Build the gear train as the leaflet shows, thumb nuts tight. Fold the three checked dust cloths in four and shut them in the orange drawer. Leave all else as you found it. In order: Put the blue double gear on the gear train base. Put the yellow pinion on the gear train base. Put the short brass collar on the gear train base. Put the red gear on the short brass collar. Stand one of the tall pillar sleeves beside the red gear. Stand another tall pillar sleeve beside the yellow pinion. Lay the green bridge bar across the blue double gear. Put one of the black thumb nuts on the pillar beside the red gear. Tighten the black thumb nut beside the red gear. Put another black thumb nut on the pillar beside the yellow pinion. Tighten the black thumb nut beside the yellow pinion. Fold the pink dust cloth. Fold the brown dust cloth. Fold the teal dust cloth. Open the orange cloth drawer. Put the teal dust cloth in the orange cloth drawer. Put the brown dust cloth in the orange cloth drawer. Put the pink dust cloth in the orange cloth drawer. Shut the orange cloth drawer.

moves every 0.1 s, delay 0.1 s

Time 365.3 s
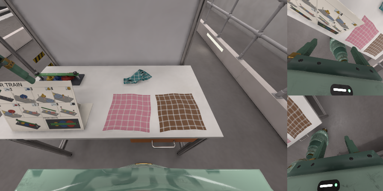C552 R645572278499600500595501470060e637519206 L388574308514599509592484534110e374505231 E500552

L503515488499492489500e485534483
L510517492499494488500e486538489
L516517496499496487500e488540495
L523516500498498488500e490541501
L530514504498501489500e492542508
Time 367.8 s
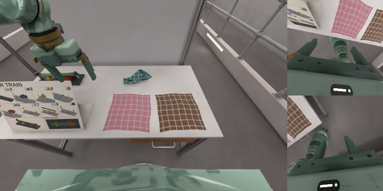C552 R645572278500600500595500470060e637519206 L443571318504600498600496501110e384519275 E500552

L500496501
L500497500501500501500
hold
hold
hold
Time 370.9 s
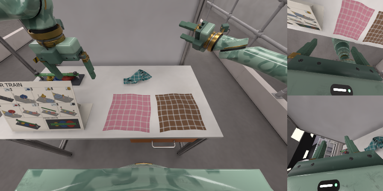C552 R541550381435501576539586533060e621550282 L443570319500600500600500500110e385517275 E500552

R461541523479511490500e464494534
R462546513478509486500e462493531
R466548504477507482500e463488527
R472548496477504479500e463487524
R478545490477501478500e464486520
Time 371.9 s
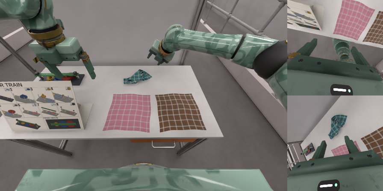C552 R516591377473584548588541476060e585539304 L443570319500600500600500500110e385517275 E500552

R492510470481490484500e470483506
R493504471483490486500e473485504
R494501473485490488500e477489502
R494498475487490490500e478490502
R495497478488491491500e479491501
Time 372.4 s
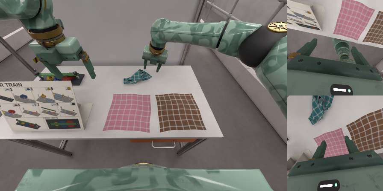C552 R512594363490598518598512486060e572532306 L443570319500600500600500500110e385517275 E500552

R495496480489491493500e481493501
R496495483491492494500e485494500
R497495486493494496500e488493500
R498496489494495497500
R499497493496497498500
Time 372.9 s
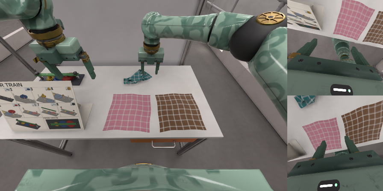C552 R510592355499600502600501498060e565528306 L443569318500600500600500500110e385517275 E500552

R498497496498498499500
R499499498499499499500
hold
hold
hold
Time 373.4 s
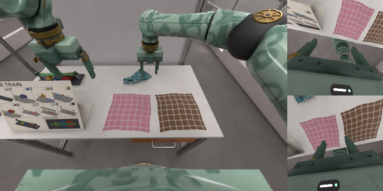C552 R510591354500600500600500500060e564528306 L443569319500600500600500500110e385517275 E500552

R501503501500500500490 L506511519500500500460
R501506502 L512522539500500500460
R501508504 L516527549500500500460
R501508505 L516527549500500500480
R500507503 L515527547
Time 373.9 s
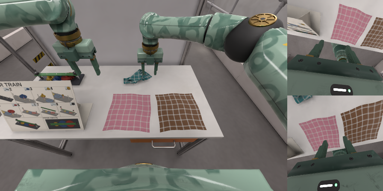C552 R510594355500600500600500500050e563530306 L448579336500600499600500500050e396522287 E500552

R500507503 L513527545
R500510505 L508528538
R500513508 L503530530
R500513509 L499530525
R500513508 L498529524
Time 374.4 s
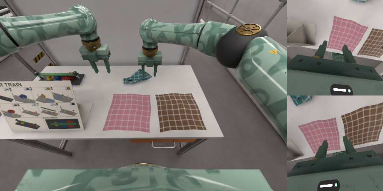C552 R510600359500600500600500500050e559535306 L451594355500600499600500500050e408532298 E500552

R500513509 L498529524
R501513509 L498528522
R500508505 L499518514
hold
hold
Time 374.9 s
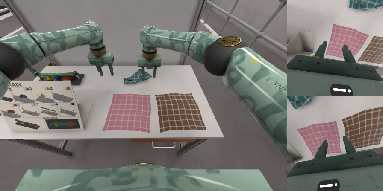C552 R510605362500600500600500500050e555540306 L451605363500600499600500500050e416540301 E500552

L500499499
hold
R500504501e500506500 L500504501
R500510500e503517501 L500510500e498514501
R500517499e505527503 L500517500e497524501
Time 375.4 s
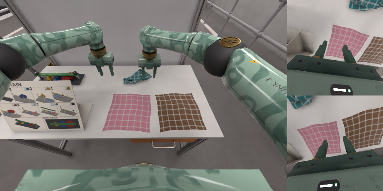C552 R510606362500600500600500500050e555542306 L451606363499600500600501500050e415541301 E500552

R500523500e506531504 L500522500e496529502
R500528500e505534504 L500527500e496531502
R501525500e505530504 L500525500e496528502
R500520499e505525504 L500520500e496523502
R500516499e505522505 L500517499e496521503
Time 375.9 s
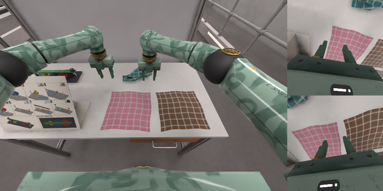C552 R510608360500600500600500500050e558547305 L451608361500600500600500500050e414545300 E500552

R500519499499500500500e505523505 L500518499e496522503
R500521500e505525505 L500520500e495524503
R500523500e506527506 L500523500e495526503
R500522500e507528506 L500523499e495526503
R500522500e507527506 L500522499e495525504
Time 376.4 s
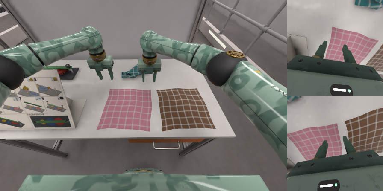C552 R510608356500600499600500500050e561549304 L451608357500600500600500500050e411546297 E500552

R500522499e507527506 L500521500e495525504
R500522499e507526506 L500522500e495525504
R500520499e507525506 L500520499e494524504
R500515500501500500500e508522507 L500515499e494521504
R500509499e507516506 L500509499e495515503
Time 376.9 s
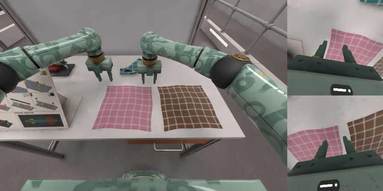C552 R510606351500600500600500500050e565550303 L451606353500600500600500500050e408547295 E500552

L500503499
hold
hold
L500501499
hold
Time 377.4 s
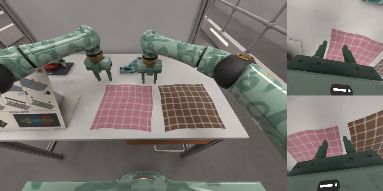C552 R510605350500600500600500500050e566550303 L451605352500600500600500500050e407546294 E500552

hold
hold
hold
hold
hold
R498506502500500500490 L501507503500500500490
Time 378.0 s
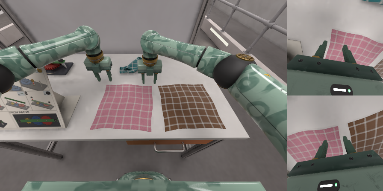C552 R510605350500600500600500500050e566550303 L451605352500600500600500500050e407546294 E500552

R496513505 L503514507
R496517507 L504519509
R496516507 L504519509
R496516507 L503518508
R496515506 L503516507501500499500
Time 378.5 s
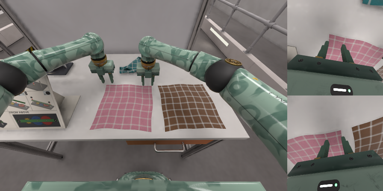C552 R508613354500600500600500500040e559554302 L452614356500600499600500500040e413551296 E500552

R497510504 L502510505
hold
hold
hold
L500500499
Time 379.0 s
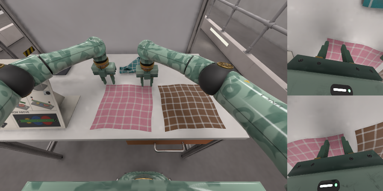C552 R507616355500600500600500500040e557555302 L453617357500600500600500500040e414553297 E500552

hold
hold
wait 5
R500501499 L500502500
R500503500 L500506500
R501505500 L500509500
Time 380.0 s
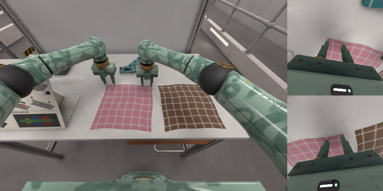C552 R507616355500600500600500500040e557555302 L453618357500600500600500500040e414554297 E500552

R501505500 L500509500
R501504499 L500508500
R500504499 L500507499
L500504499
hold
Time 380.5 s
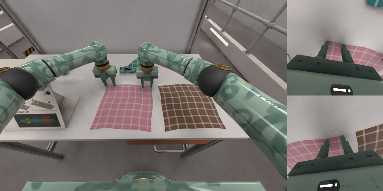C552 R508619355500600500600500500040e556557302 L452622357500600500600500500040e415556296 E500552

hold
R500500500 L500500500
R500501500
R500501499
hold
hold
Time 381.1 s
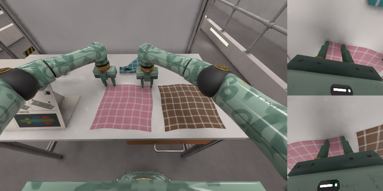C552 R508619355500600500600500500040e556557302 L452622358500600500600500500040e415556297 E500552

R500500500
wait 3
R499500499500500500497 L502500500500500500497
R498500499 L503500500
R497500500 L503500499500500500497
R497500500500500500497 L502500499
R497500499 L503500500500500500497
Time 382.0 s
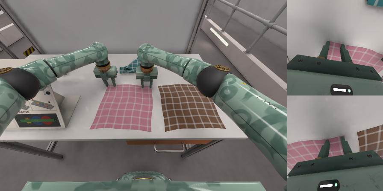C552 R507619355500600500600500500033e555557301 L453622358500600500600500500034e416556297 E500552

R497500499500500500497 L503500500
R497500500 L503500499500500500497
R497500500500500500497 L503500499
R497500500 L503500500500500500497
R498500499500500500497 L503500500
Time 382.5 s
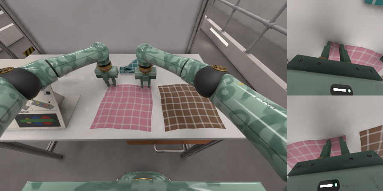C552 R505619355500600500600500500027e553557301 L455622358500600500600500500026e417556297 E500552

R497500499 L503500500500500500497
R497500499500500500497 L503500499
L502500499500500500497
R500500500500500500497
L500500500500500500497
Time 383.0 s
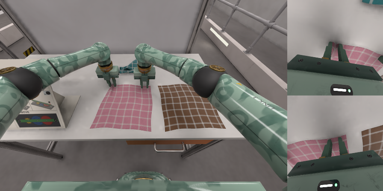C552 R504619355500600500600500500018e552557301 L456622358500600500600500500020e417556298 E500552

R500500500500500500497
L500500500500500500497
R500500499500500500497
L500500500500500500497
R501500500500500500497
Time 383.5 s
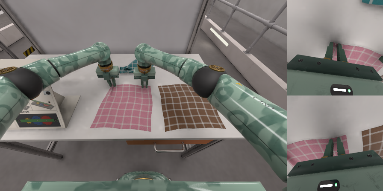C552 R504619355499600500600501500012e552557301 L456622358500600500600500500011e418556298 E500552

L500500499500500500497
R500500500500500500497
R500499499500500500535 L500500499500500500497
R502497499
R504496500 L500500500
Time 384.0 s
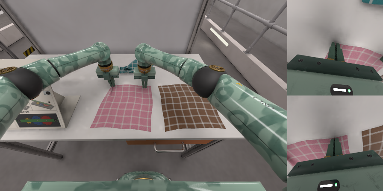C552 R504619355499600500600501500026e553557301 L456622358500600500600500500002e418556298 E500552

R506496500
R506498500
R505501500 L500500500501500500508
R501503499
R500503499
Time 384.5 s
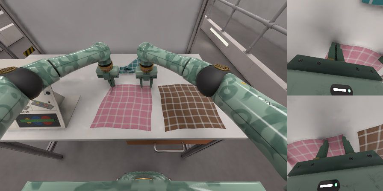C552 R507619355499600500600501500044e555557301 L456622358500600500600500500003e417556297 E500552

R500503499 L500500499
hold
hold
hold
L500500500500500500490
hold
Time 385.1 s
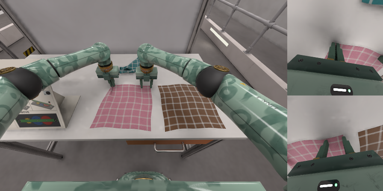C552 R507619355499600500600501500044e555557301 L456622358500600501600500500003e417556297 E500552

hold
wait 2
R499501499500500499497
hold
R498501499500500500500
R498501500500500500497
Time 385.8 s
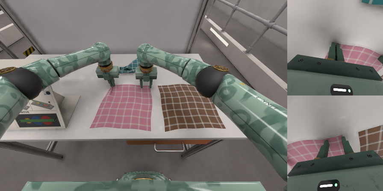C552 R506619355500600500600500500041e555557301 L456622358500600501600500500002e417556298 E500552

R497501500
R497501499500500500497
R498501499
R499501500500500500497
R498501500
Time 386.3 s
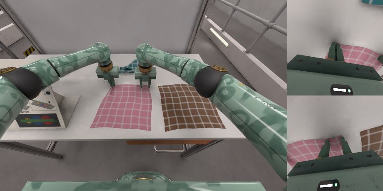C552 R505619355499600500600501500032e553557301 L456622358500600501600500500002e417556298 E500552

R498501500500500499497
R498501499
R498501499500500500497
R497501499
R497501499500501500497
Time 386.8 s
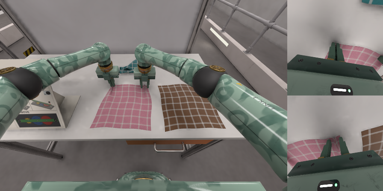C552 R504619355499600500600501500025e552557301 L456622358500600501600500500002e417556298 E500552

hold
R498501500500500500497
R498501500
R498501499500500500497
R498501499
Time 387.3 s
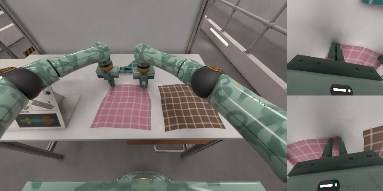C552 R503619355499600500600501500016e551557301 L456622358500600501600500500002e417556298 E500552

R498501499500500500497
hold
R499501500500500500497
hold
R500501499500500500497
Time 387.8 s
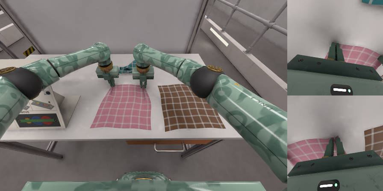C552 R502619355499600500600501500010e550557301 L456622358500600501600500500002e417556298 E500552

R500501499
R500501499499500500497
hold
hold
hold
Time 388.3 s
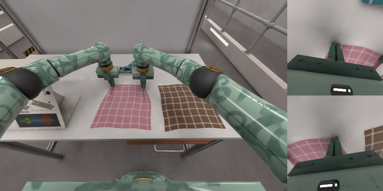C552 R502619355499600500600501500002e550557301 L456622358500600501600500500002e417556298 E500552

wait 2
R500492493 L500492492
R499484486 L500483485
R500478482501500499500 L499478482499500499500
R500478480 L499477480
R499476479502500500500 L499475479501500500500
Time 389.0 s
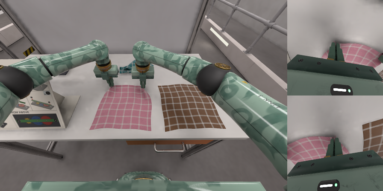C552 R502613350500600501600500500002e558554302 L456616352500600500600500500002e410552295 E500552

R499474478504500500500 L499474477504500500500
R499472476505500500500 L499473475506500500500
R499472474505500500500 L498473474506500500500
R498473472508500500500 L498474472508500500500
R498475469510500500500 L498475469510500500500
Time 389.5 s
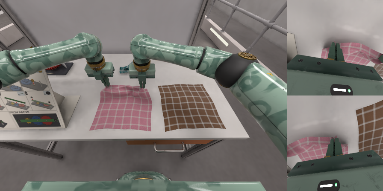C552 R502600337500600510600500500002e569546304 L455602340501600510600499500002e397544288 E500552

R498475467511501500500 L497476466511500500500
R498476469510501500500 L497477468510499500500
R499484480507500500500 L499485479506499500500
R500494492 L500495492502500501500
hold
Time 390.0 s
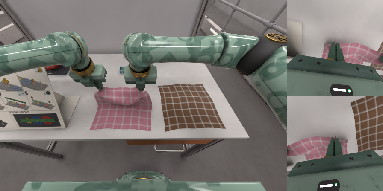C552 R501590324500596527600500500002e574537304 L455592327501597526600499500002e389540282 E500552

hold
hold
hold
hold
hold
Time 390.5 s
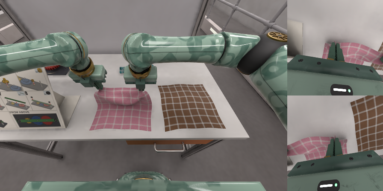C552 R501590324500597526600500500002e573537304 L455592327500597526600500500002e389540282 E500552

R500500500 L500499500
R500500501 L500499501 B498500500
R500500503 L500499503 B496500500
R501499504 L500499504 B495500500
R501499505 L501499505 B494500500
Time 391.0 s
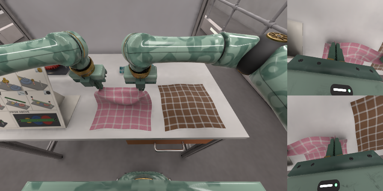C552 R501590325500597526600500500002e573537303 L455592328500597525600500500002e390540282 E500552

R500500507 L501500507 B493500500
R500500508 L500500509 B491500500
R500499509 L500499510 B490500500
R500499510 L500499510 B489500500
R501499512 L500499511 B488500500
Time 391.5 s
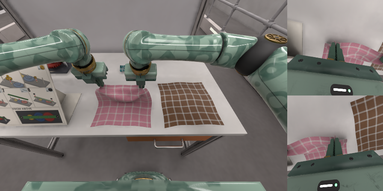C552 R501590330500597526600500500002e573538303 L455592332500597525600500500002e392540283 E500552

R501500513 L500499513 B486500500
R500499513 L501499513 B485500500
R500499513 L501499513 B485500500
R500499514 L501499515 B485500500
R501500516 L501499516 B484500501
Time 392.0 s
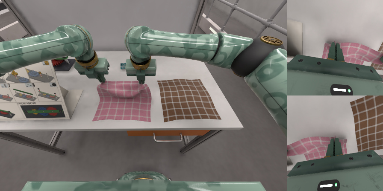C552 R501590337500597526600500500002e571540303 L455592339500597525600500500002e395541286 E500552

R501500516 L500499516 B483500501
R500500515 L500499515501500499500 B483500500
R500499516 L500500516 B483500500
R500499517 L501500517 B482500500
R501499517500500499500 L501499517 B482500500
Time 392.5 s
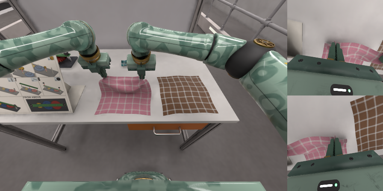C552 R501590346500597526600500500002e568541303 L455593348500597526600499500002e399542288 E500552

R501500515 L500498516 B483500500
R500500515 L500499516 B483500500
R501500516 L500500516 B483500500
R501499515 L501499515 B484500500
R500499514 L501499514500500500500 B484499500
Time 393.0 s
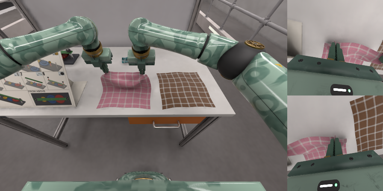C552 R501590354500597526600500500002e563542303 L455592357500597526600500500002e404542292 E500552

R500500514 L501500514 B485499500
R501499513 L501499513 B486500500
R501499512 L501499512 B487500500
R500499512 L499500511 B488500501
R500499510 L500499510 B489500501
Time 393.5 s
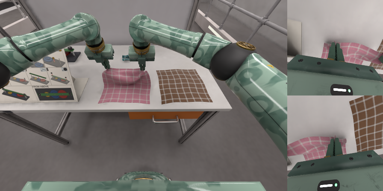C552 R501590361500597526600500500002e559542303 L455592364500597525600500500002e409543295 E500552

R500499509 L500499510 B490500500
R500500508 L500500508 B491500500
R500500507 L501500506 B492500500
R501500505500501500500 L500499505 B494500500
R500499503 L500499504 B495500500
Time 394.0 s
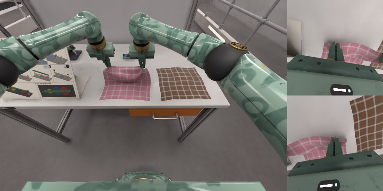C552 R501590366500597526600500500002e555542303 L455592369500597526600500500002e412543297 E500552

R500499503 L501499503
B498500500
hold
L500500500
hold
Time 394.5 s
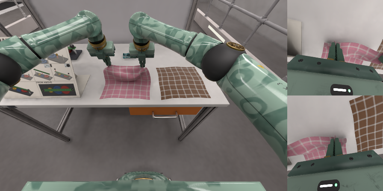C552 R501590367500597526600500499002e554542303 L455592370500597526600500500002e413543297 E500552

hold
L500499499
hold
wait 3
R500499498508500500500 L499499497508500500500
R500498496516500500500 L499499495516500500500
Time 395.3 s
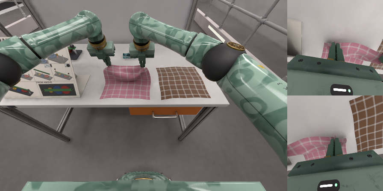C552 R501590367500596527600500499002e556542303 L455592370500596527600500500002e411543296 E500552

R499498493520499500500 L499499493520500500500
R498498493520499500500 L499498493520500500500
R498498493520499500500 L498499494520500500500
R499498493519499500500 L498499494520499500500
R500501491518500500500 L499502491519499500500
